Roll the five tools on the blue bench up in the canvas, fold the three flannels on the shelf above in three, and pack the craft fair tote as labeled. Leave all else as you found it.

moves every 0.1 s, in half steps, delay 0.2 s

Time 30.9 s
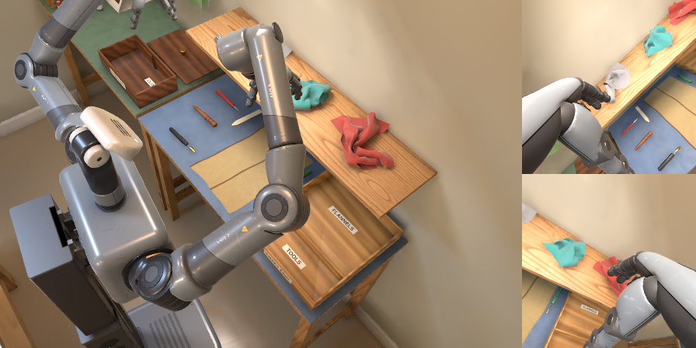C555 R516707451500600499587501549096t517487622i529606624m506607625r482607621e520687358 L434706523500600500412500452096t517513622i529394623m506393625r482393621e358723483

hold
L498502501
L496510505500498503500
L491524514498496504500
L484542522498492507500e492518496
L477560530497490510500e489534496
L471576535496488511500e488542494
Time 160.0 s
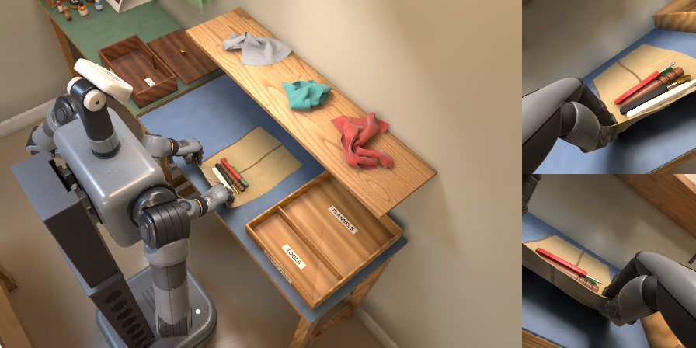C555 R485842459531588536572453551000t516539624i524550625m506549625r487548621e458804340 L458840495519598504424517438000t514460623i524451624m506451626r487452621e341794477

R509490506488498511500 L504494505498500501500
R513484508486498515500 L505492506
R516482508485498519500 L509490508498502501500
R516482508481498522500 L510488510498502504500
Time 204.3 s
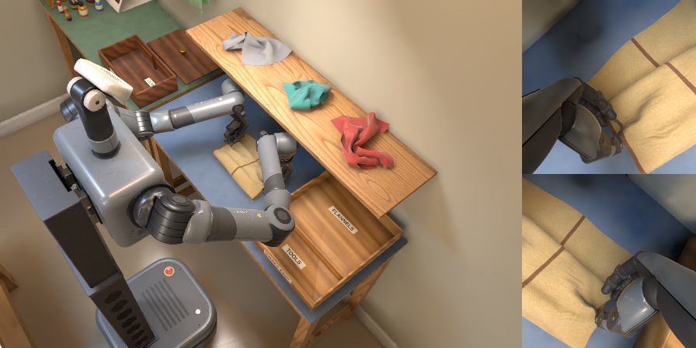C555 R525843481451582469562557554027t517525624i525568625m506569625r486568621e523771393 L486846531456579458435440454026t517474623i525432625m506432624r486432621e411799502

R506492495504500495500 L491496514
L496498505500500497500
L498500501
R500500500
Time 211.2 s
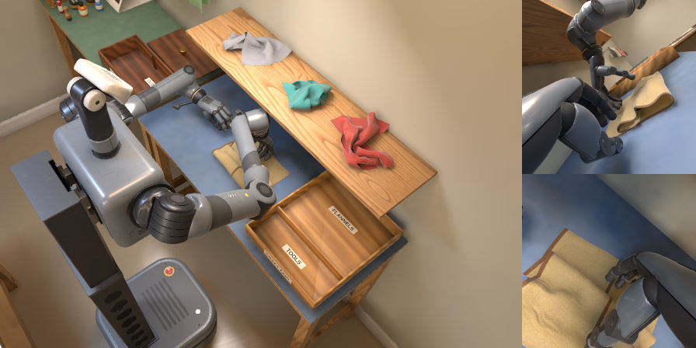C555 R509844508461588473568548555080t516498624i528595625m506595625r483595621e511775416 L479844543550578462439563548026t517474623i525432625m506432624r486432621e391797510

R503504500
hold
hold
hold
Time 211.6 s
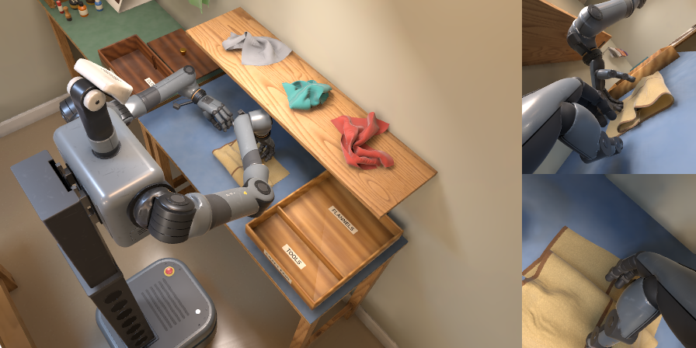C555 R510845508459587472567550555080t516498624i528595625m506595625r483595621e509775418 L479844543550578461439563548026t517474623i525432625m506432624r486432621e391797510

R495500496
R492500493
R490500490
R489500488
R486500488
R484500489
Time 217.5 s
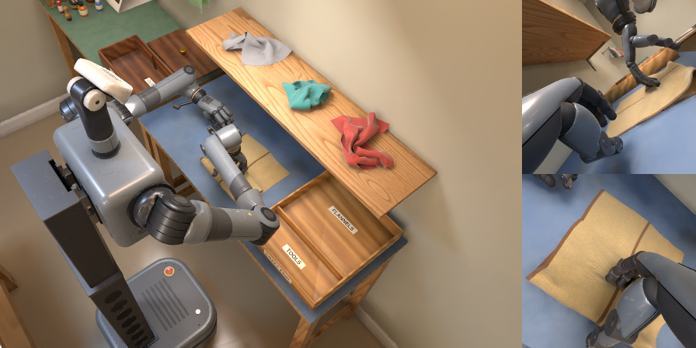C555 R484844488459587472567549555081t516498624i528594625m506598624r483595621e513783400 L479844543550578461439563548026t517474623i525432625m506432624r486432621e391797510

Rm500496501
Rm500496501
R496506495m500495501
Rr500499500
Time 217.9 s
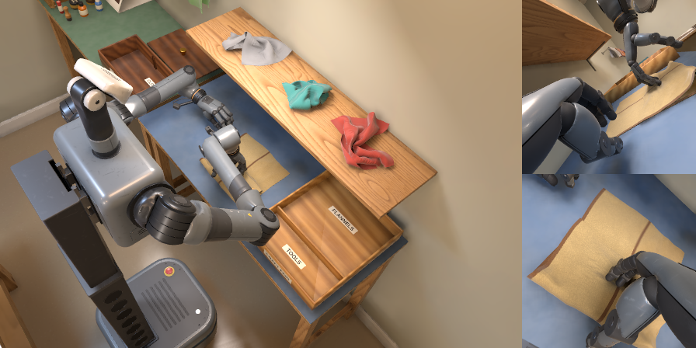C555 R483844487460587472567549555082t516498624i528595625m506598624r483595621e513783400 L479844543550578461439563548026t517474623i525432625m506432624r486432621e391797510

Rm500494502
hold
Rm500494501
Rm500494501
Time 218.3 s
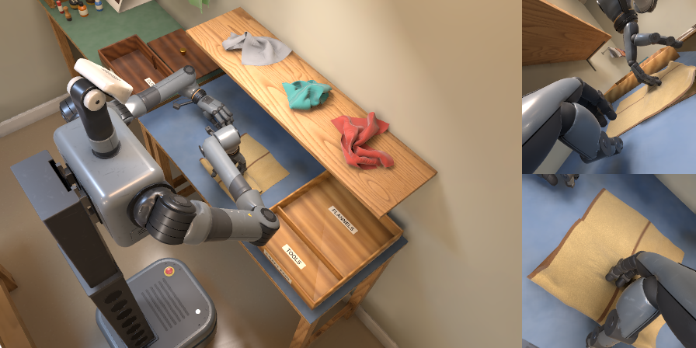C555 R483844487460587472567549555081t516498624i528595625m506597624r483595621e513783400 L479844543550578461439563548026t517474623i525432625m506432624r486432621e391797510

R495504496m500494501
R498498497m500494501
R500494500
R506490505m500494500
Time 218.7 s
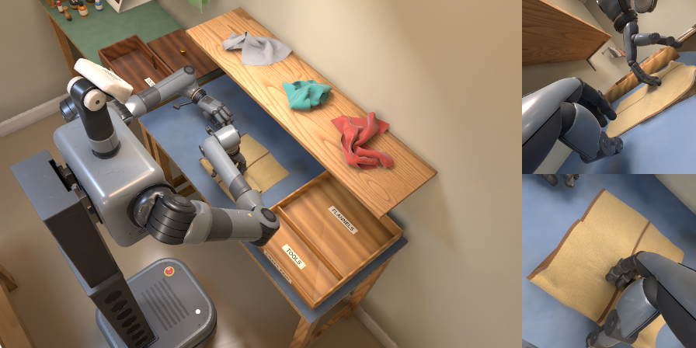C555 R483844487460587472567549555080t516498624i528595625m506596625r483595621e513783400 L479844543550578461439563548026t517474623i525432625m506432624r486432621e391797510

R516488511m500497500
R527488519501500502500m500501499
R535494526504500502500m500504499
R537498529m500504499
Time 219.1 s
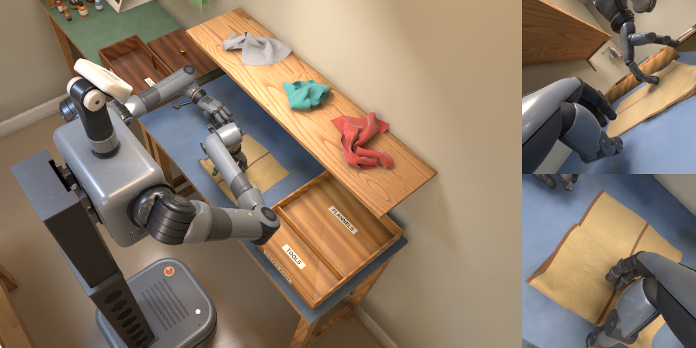C555 R484842488459586471567550555077t516498624i528595625m506590625r483595621e514782400 L479844543550578461439563548026t517474623i525432625m506432624r486432621e391797510

R536500528502500503500m500503500
R534502525502500503500
R527506519
R517512512503500500500
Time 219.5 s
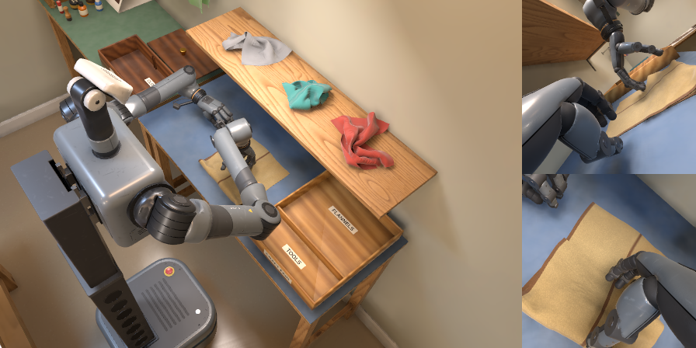C555 R493842495457586473565551556080t516498624i528595625m506594625r483595621e514780404 L479844543550578462439563548026t517474623i525432625m506432624r486432621e391797510

R508514507
R504514502
R503512500
R502508499
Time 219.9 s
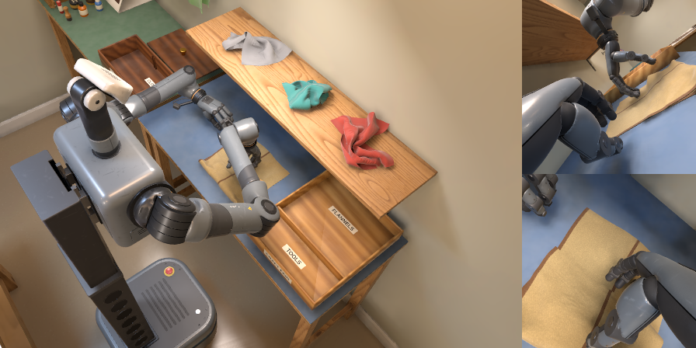C555 R496844497456586474565550557080t516498624i528595625m506595625r483595621e513780405 L479844543550578461439563548026t517474623i525432625m506432624r486432621e391797510

hold
hold
R498500497
R492500493
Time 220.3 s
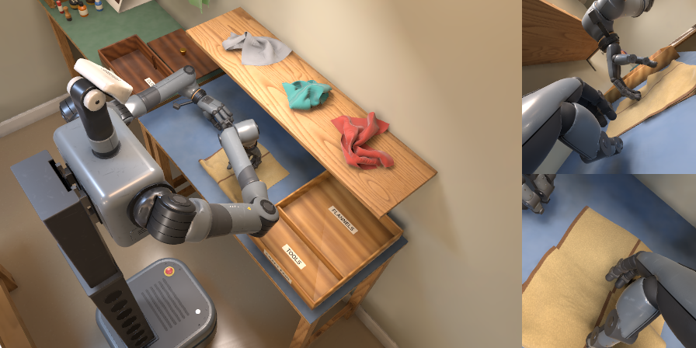C555 R497846497456586474565550557080t516498624i528595625m506595625r483595621e513780405 L479844543550578461439563548026t517474623i525432625m506432624r486432621e391797510

R487500490
R484500489
R483500488e504500492
R483500488e506500491
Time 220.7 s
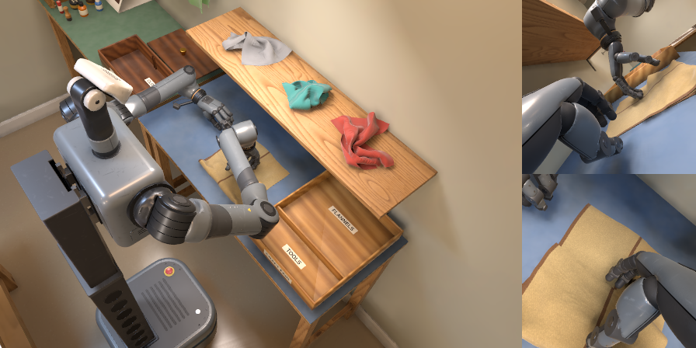C555 R495846496456586474565550557080t516498624i528595625m506595625r483595621e513781404 L479844543550578461439563548026t517474623i525432625m506432624r486432621e391797510

R483500488e503502490
R484500485
R484500485
R484500485
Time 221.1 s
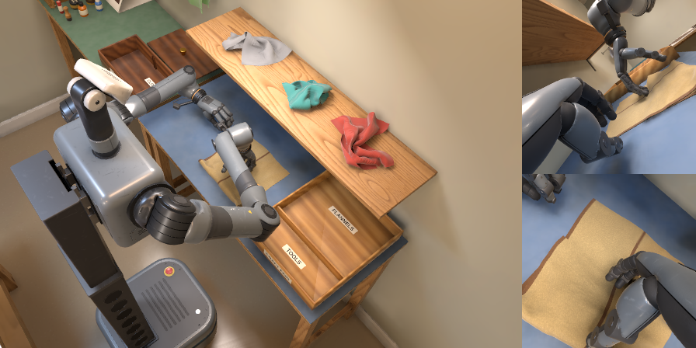C555 R491846493456586474565550557080t516498624i528595625m506595625r483595621e514781402 L479844543550578461439563548026t517474623i525432625m506432624r486432621e391797510

R483500488
R483500488
R484500489
R487500490
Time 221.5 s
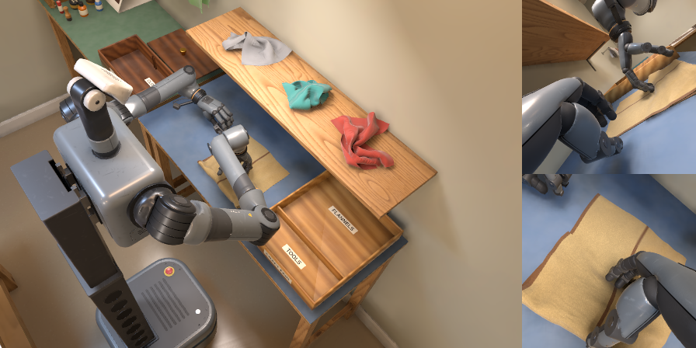C555 R488846490456586474565550557080t516498624i528595625m506595625r483595621e514783400 L479844543550578461439563548026t517474623i525432625m506432624r486432621e391797510

R491500492
hold
hold
R499502498
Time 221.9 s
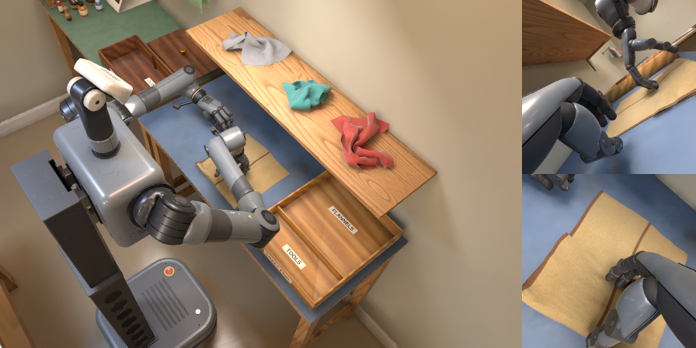C555 R485845489457586474565550557080t516498624i528595625m506596625r483595621e514783398 L479844543550578461439563548026t517474623i525432625m506432624r486432621e391797510

hold
hold
R495500496m500498500
R492500493
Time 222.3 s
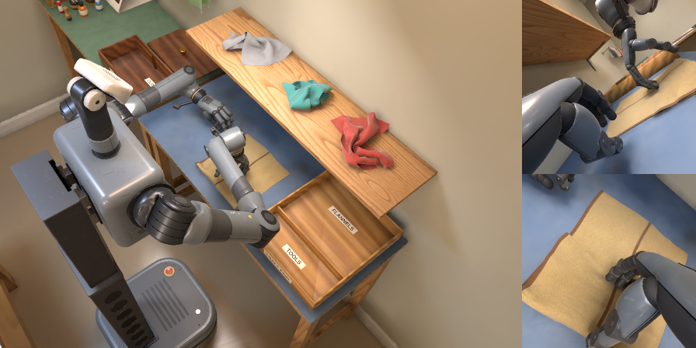C555 R485846489457586474565550557080t516498624i528595625m506596625r483595621e514783398 L479844543550578461439563548026t517474623i525432625m506432624r486432621e391797510

R490502493
R487502490r500501500
R483502488m500497500
R482502486
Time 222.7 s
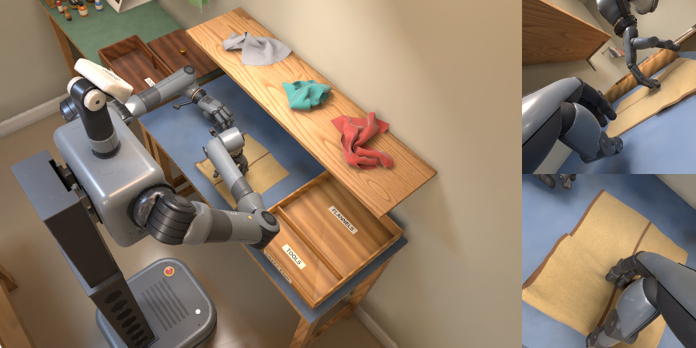C555 R484845488457587474566550557081t516498624i528595625m506597624r483595621e513784398 L479844543550578461439563548026t517474623i525432625m506432624r486432621e391797510

R481502485m500495501
R481504485m500494501r500499501
R482504486
R486506488m500493501
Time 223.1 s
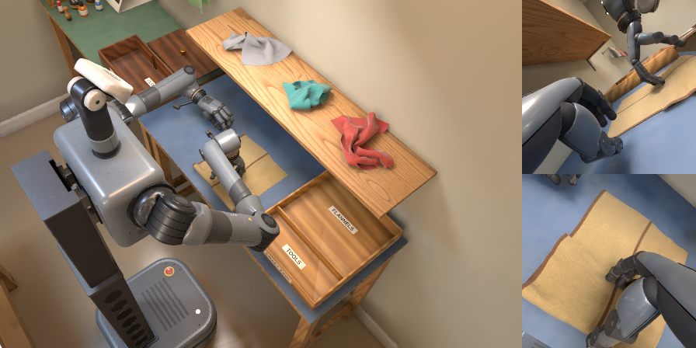C555 R481845486457587475566549557081t516498624i528595625m506598624r483596621e513784396 L479844543550578461439563548026t517474623i525432625m506432624r486432621e391797510

R488506491r500499500
Rm500492501
hold
R492506493m500492501
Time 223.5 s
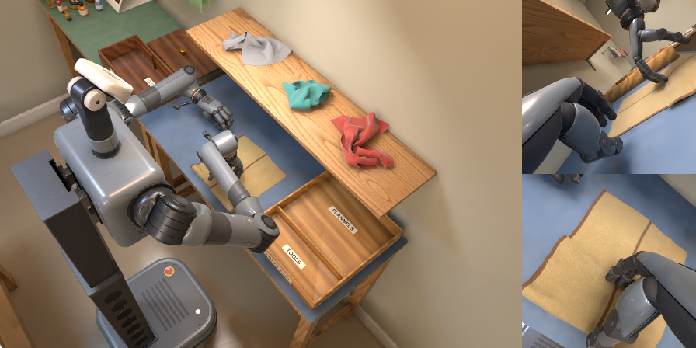C555 R480845484458587475566548557081t516498624i528595625m506597624r483595621e513785395 L479844543550578461439563548026t517474623i525432625m506432624r486432621e391797510

hold
hold
hold
hold
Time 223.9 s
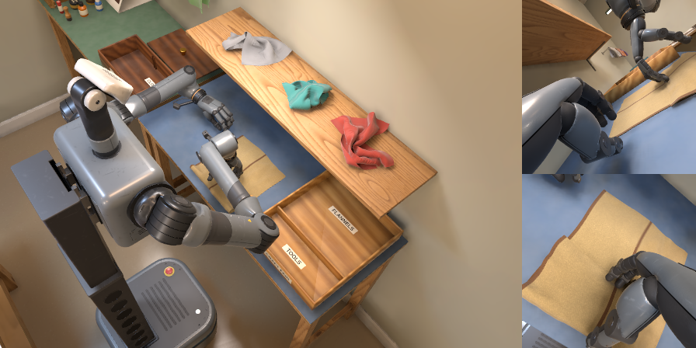C555 R480845484458587475566549557080t516498624i528595625m506595625r483595621e513785395 L479844543550578461439563548026t517474623i525432625m506432624r486432621e391797510

hold
R498498497500502500500t500504500i500495500m500498500r500496500 L502498496500494503500t500505500i500495500m500495500r500495500
R502492499502502499500i499494500m500499500 L505496494502486506500t500511500i501490500m500489500r499489500
R507484502503500498500t500504500m500501500r500496500 L508494491503480510500t500515500i501485500m500485500r499485500
R515474506505500494500t500504500i500497500r500496500 L512492489502474513500t500516500i501485500m500485500r499484500
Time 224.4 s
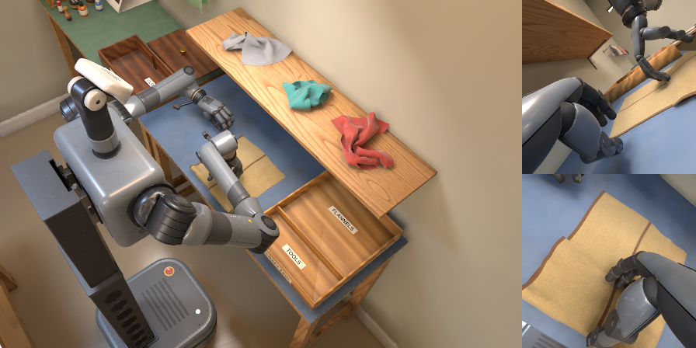C555 R479845484458587475566548557076t517500624i528592625m506593625r483593621e513785395 L479844543550578463436562546030t517477623i526429625m506430624r485430621e390797509

R522474509506502491500i500498500m500498500r501494500 L516492488504470515500m500490500
R528480507507502490500t501511501i500493501m500495500e514484495 L516492488504470515500
R535488503508500491500t500501500i500499500r500501500 L514490489504470515500
R542494503508500491500t500502500i500499500m500499500r500502500 L513490488505472514500
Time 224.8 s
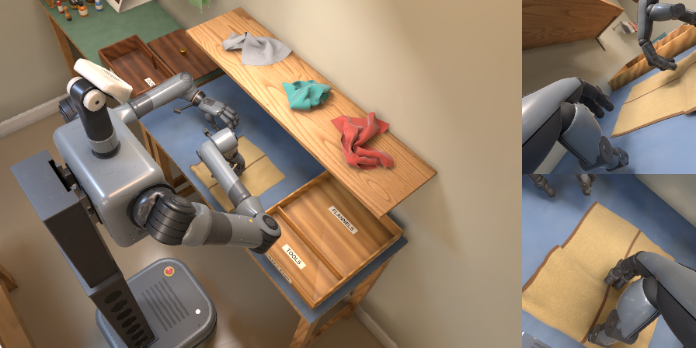C555 R484840486463591480570541559066t517506624i527587625m506592625r484586621e515783394 L482843541546585476421552532064t517494623i527413625m506413624r484412621e380802502

R547496502509502488500t500496499i500503500m500498500 L513490488505472514500
R551498501510502487500i500502500 L514492489504470515500
R551500501509502488500 L516492488502470516500
R554500502509502488500 L518492487502470516500
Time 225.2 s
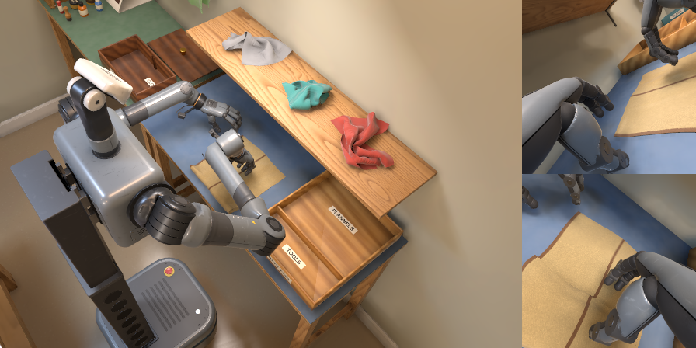C555 R494839486470595486573532561065t517506624i527587625m506589625r484588621e518781390 L485841539540591488410542515065t517495623i527413625m506412624r484412621e374803497

R552498503510500487500 L518496487501470514500
R551500501510500487500 L519500488500470513500
R547502502509502488500 L518504487497472512500
R545502503507502490500 L518506487494472512500
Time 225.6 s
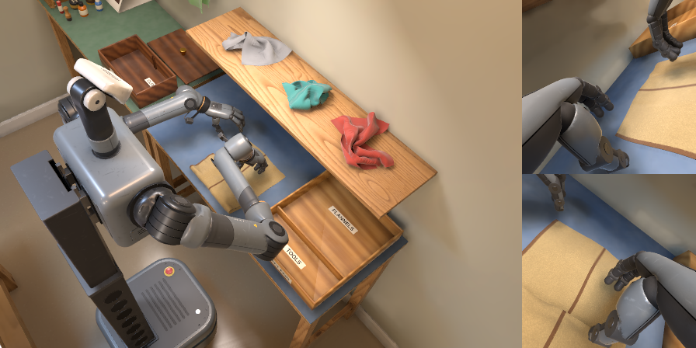C555 R504839487478597492575522562066t517505623i527588625m506588625r484588621e519780387 L488841537533594495405532497065t517495623i527413625m506412624r484412621e375805494

R540504507508500491500e507492492 L519506485494472512500
R540508510508500491500 L520506487495470514500
R536512511507502492500 L518506487495470514500
R530514510507502492500 L518504487494472512500e531506481
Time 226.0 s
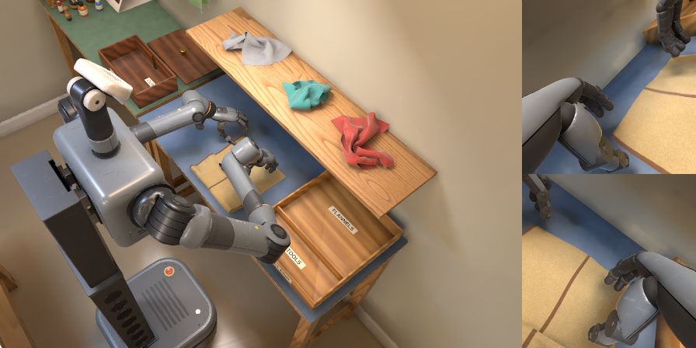C555 R514840488485599498577513562066t517505623i527588625m506588625r484588621e520779385 L491842534524597497406523475065t517495623i527413625m506412624r484412621e381809486

R528512511507500492500 L518504487494474512500e523500497
R528512511506500491500 L518506487495474514500e522498506
R530514513506500491500 L518508487494472515500e523498507
R528514511505502494500 L519508488494472512500e524498509
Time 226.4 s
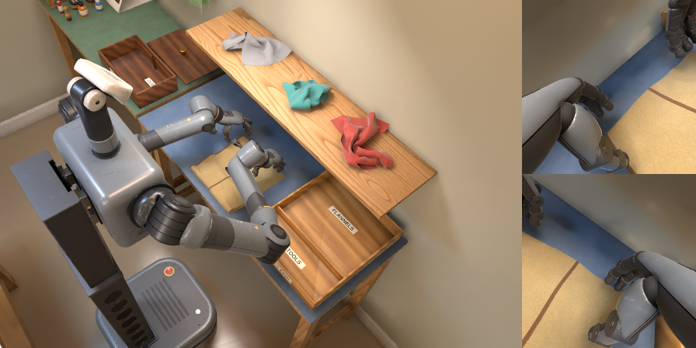C555 R521842491491600503578505562066t517505623i527588625m506588625r484588621e520779385 L495843531515599497411512455065t517495623i527413625m506412624r484412621e387811481

R524514509506502495500 L514510489494478509500e519498508
R515514506505500496500 L510512493498486507500e513498508
R507516502 L503516498e505498504
R501514502 L500516500500498500500e502500499
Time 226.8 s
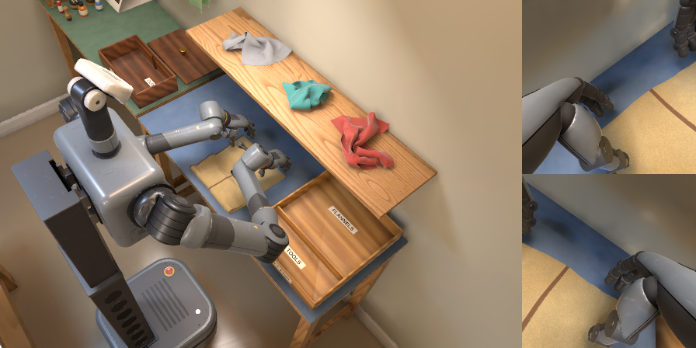C555 R527846493496600507579499562066t517505623i527588625m506588625r484588621e519780386 L498846529507600495421502439065t517495623i527413625m506412624r484412621e393810483

R500516500 L499518498e499500498
R500516500 L499518498
R500514500 L500516500
R500512500 L500514500
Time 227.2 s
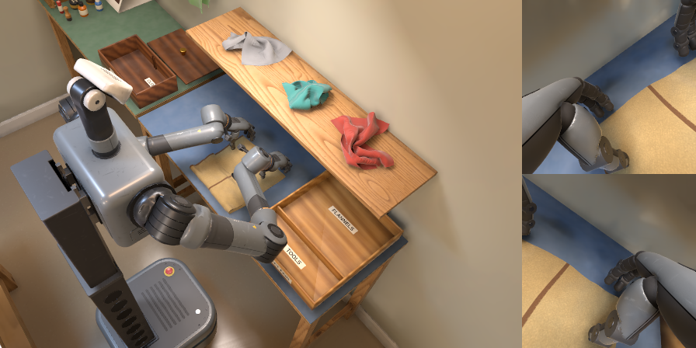C555 R527849494496600507579499562066t517505623i527588625m506588625r484588621e518781386 L498849529507600495421502438065t517495623i527413625m506412624r484412621e393810483

R500508500 L502508499
L500504500
hold
hold
